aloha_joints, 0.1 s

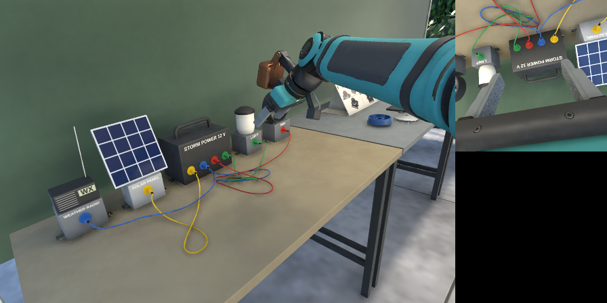R joints 53 -7 96 31 56 -46, 528 -459 277, 68 -20 -71, 28 96 0, 80. Camera 216 217 500, 52 -76 -39, -84 -53 -9
[0.921, -0.123, 1.681, 0.532, 0.979, -0.803, 0.73]

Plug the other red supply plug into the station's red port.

[0.967, -0.176, 1.674, 0.533, 1.062, -0.808, 0.73]
